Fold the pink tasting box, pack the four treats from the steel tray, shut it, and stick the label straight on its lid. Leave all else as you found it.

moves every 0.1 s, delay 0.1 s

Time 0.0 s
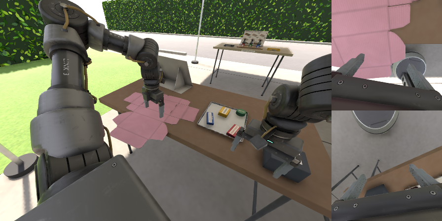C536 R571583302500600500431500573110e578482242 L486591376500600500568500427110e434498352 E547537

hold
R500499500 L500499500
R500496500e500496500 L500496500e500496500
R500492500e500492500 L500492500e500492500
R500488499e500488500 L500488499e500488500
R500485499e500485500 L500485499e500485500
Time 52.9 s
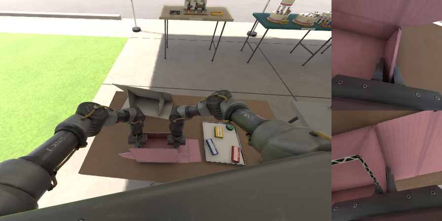C553 R518699313500591458600500499003e560593330 L458697314500591458400501501015e432588310 E490554

L497501501
L497503501500500501497
L497506501500500500497
L497508501
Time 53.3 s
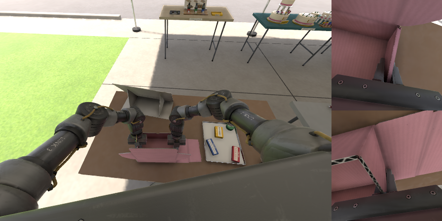C553 R519699313500591458600500499003e560593330 L458697314500591458400500501012e433589310 E490554

L498509501
L498509500e504510495
L498510500e505512494
L498511500
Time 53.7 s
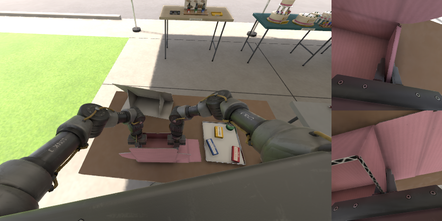C553 R519699314500591458600500499003e560593330 L458699315500591458400501501010e433591309 E490554

L498511500
L499510499498499500500
hold
hold
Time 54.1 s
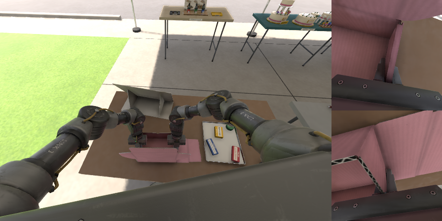C553 R519699314500591458600500499003e560593331 L458700315499592461400500502010e433592309 E490554

R499502500500500500523 L498502498
R499496501500500500531 L499497499496500500490
R499483502 L499497499
R500468503500501500530 L499498498
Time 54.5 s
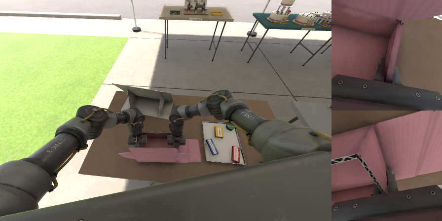C553 R519699313500591457600500499014e561593330 L458699314499592460400500502010e432591308 E490554

R500452501 L497499497
R503445500501500500512 L496500497498499500500
R521458500506500502500 L495500499
R543482499510500503500 L494501500
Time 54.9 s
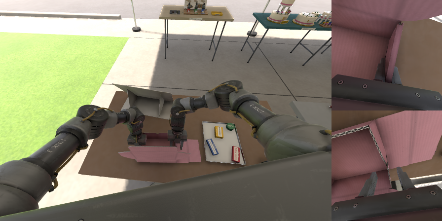C553 R519681314499591459600500498055e568582335 L457699314500591458400500501009e432591308 E490554

R558503498510500504500 L495501500
R559516499508500504500e559498485 L496500499
R552528499505500503500 L495500499
R540536499503500502500 L494501499
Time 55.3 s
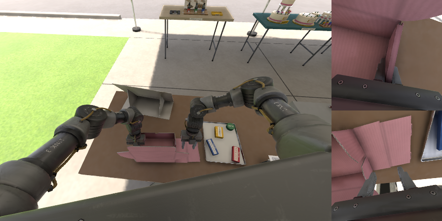C553 R539680313495596471600505499054e593578332 L455699314500591458400500501009e431591308 E490554

R525544499
R512545500
R503530501
hold
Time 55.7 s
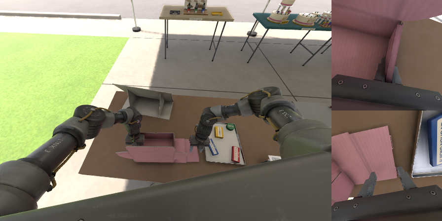C553 R551696313493596473600507499054e600586326 L454699314500591459400500501009e430591308 E490554

hold
hold
R500500500
hold
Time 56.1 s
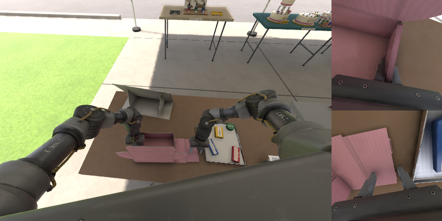C553 R551699313493596474600507499054e599588325 L454699314500591459400500501009e430591308 E490554

R500500499
hold
R500500499
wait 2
R500503501
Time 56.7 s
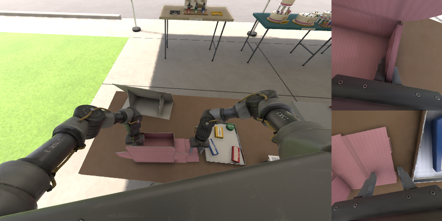C553 R551699313493596474600507499054e599588325 L454699314500591459400500501009e430591308 E490554

R500506501
R500507501
R499507501
R494504501
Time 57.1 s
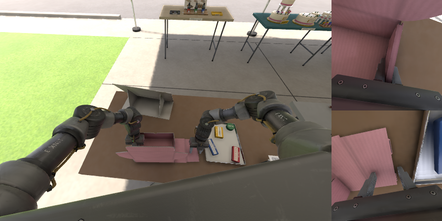C553 R551701313493596474600507499054e598589325 L454699314500591459400500501009e430591308 E490554

R490502501
R487502501
R488501500500500501503
R491495500
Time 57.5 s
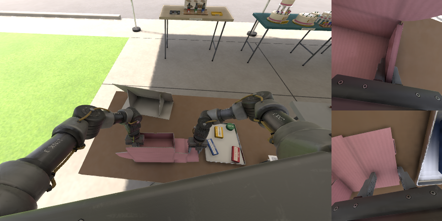C553 R549701313494596474600506499055e595590326 L453699314499591460400500501009e429591308 E490554

R492487500
R491479501
R487474501
R479470501
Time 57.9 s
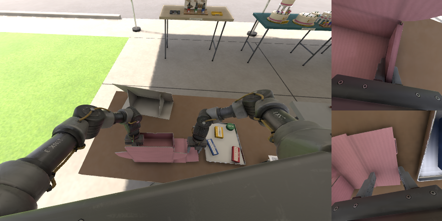C553 R547696313494596474600506499059e596586327 L453699314499591459400499501009e429591308 E490554

R476471501e491484512
R486478501500500502497e498486508
R504489500
R523512500
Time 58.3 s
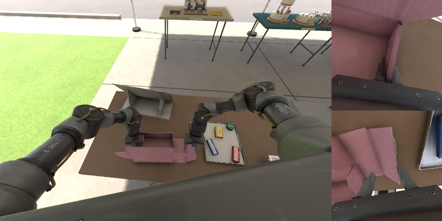C553 R542685313494596474600506499057e597581330 L453699314499591459400500501009e430590308 E490554

R530532500
R523539499
R508533500
R495518501501500503500
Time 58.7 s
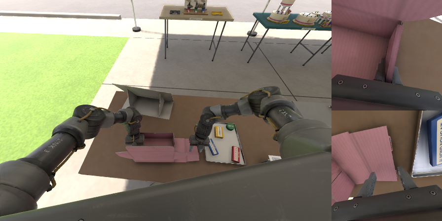C553 R551695313493596473600507499056e599586326 L453699314500591459400500500009e429591308 E490554

R491506501501500505490
R491495500500500507500
R491487500498500507475
R487482501498500505500
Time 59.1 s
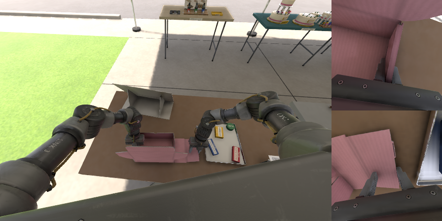C553 R549699313487596474599513499047e601589324 L454699314499591459400500501009e430590308 E490554

R479481501498499503488
R472483501498499502500
R466486502497500502495
R475493501498500500500
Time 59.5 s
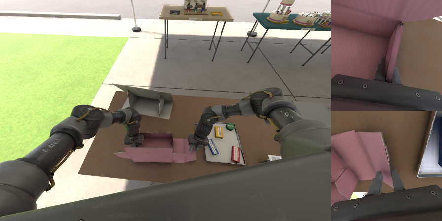C553 R543691314485594470599515499021e599585328 L452699315499592460400499501009e429590309 E490554

R483501502499500499479
hold
R498501501500500499500
hold
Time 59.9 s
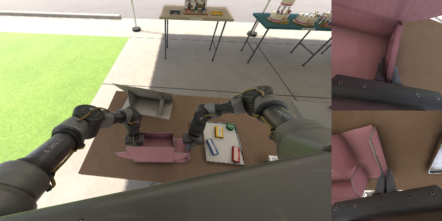C553 R538690314486594469599514499002e594586328 L453699314499591459400500501009e429590308 E490554

R498497500500500499500
R495487500500500495500
R489476500500500489500e472484516
R479467501500500485500
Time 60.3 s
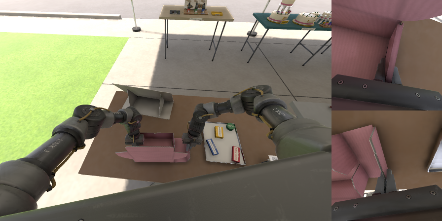C553 R537687314492595469600508499002e588583332 L453699314499591459400500501009e429591308 E490554

R469464501500500482500
R459467500500500482500e421479516
R454474499500500482500e409474509
R456485500500500484500e411478498
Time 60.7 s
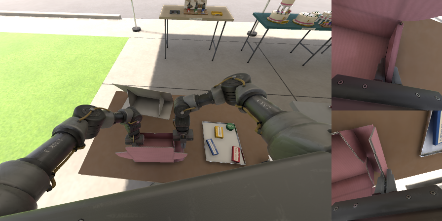C553 R527675314514594469599485499002e567576338 L453699314499591459400499501009e429590308 E490554

R462493501500500486500e422485489
R476497501501499492500
hold
R500500501501500500500
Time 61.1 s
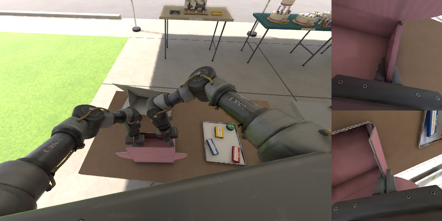C553 R513670314533589468594465499002e537570335 L454699314500591460400500501009e430590308 E490554

R501500501
hold
R498499500501500500522
R498500500502499501500
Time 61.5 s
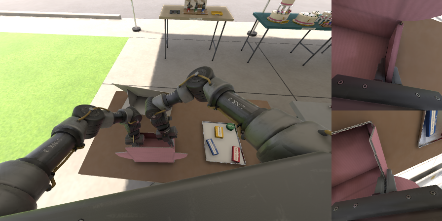C553 R512671314532589468594465499002e536570335 L453699314500591459400500501009e429590308 E490554

R501499501502499503500
R517498502500500514500e549491515
R533495501498501526500e594485521
R545493499497501534500e626489512
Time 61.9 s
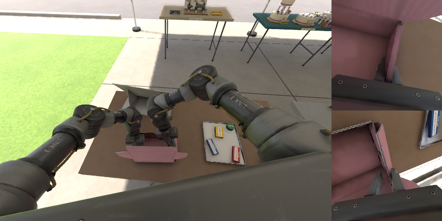C553 R514670314526591469596472500024e544569337 L454699314500591459400500501009e431590308 E490554

R549494498498500537500e636496492
R550495499499500539500
R553501498500501540500
R556510498500501540500
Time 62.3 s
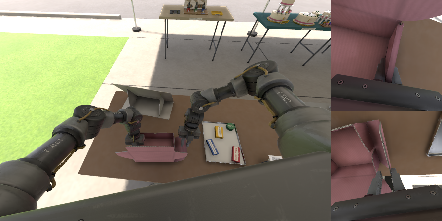C554 R534668314473590466596528499024e607567330 L454699314500591459400500501009e429591308 E490554

R549523500501501531500
R533534501501500519524
R503541501
R474541501500500502536
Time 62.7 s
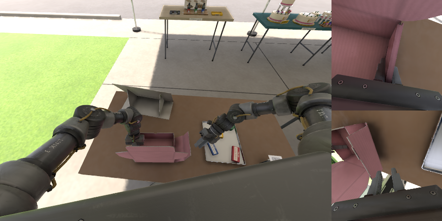C553 R550676314443575467580560499024e623573317 L453699314500591458400500501009e429591309 E490554

R457524501
R453505500e472513513
R453491501500500500500e474504515 L499500499
R451490500499499500500e470504516
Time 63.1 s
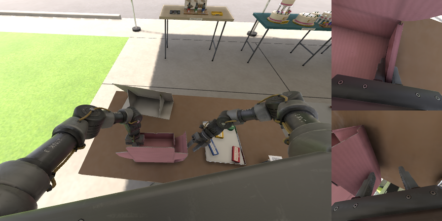C553 R538686314442574467579562499060e613584320 L454699314500591459400500501009e430590308 E490554

R452492500498499499500e468504515
R455493500498499497494
R463494500498499493500
R468495500498498488491
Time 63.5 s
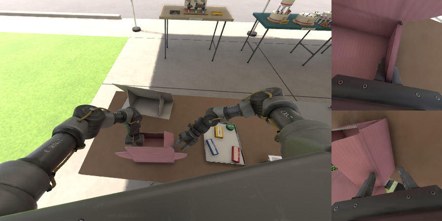C553 R519683314443574464580560499059e601585326 L453699314499591459400499501009e429591308 E490554

R479500500498498479500
R489504500498499472495
R496507501499500470500
R497508501499500472495
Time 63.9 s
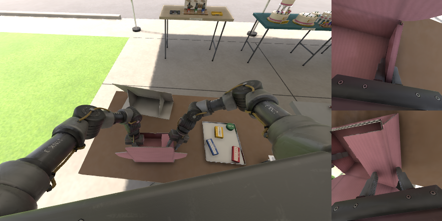C553 R510682314465585461593538499046e581582334 L453699314499591459400499501009e429591308 E490554

R499513501499499476500
R500517501499499482497
R502522501499500490500
R502525500
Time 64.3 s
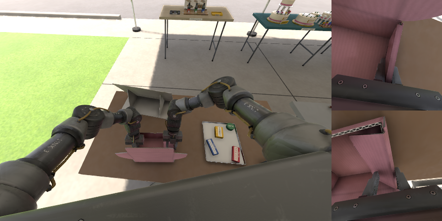C553 R511686314497591459600503499040e558581336 L453699315499592460400499501009e429591308 E490554

R503525500500500500500
R504523500501500500481
R507516500
R507508499500500501490
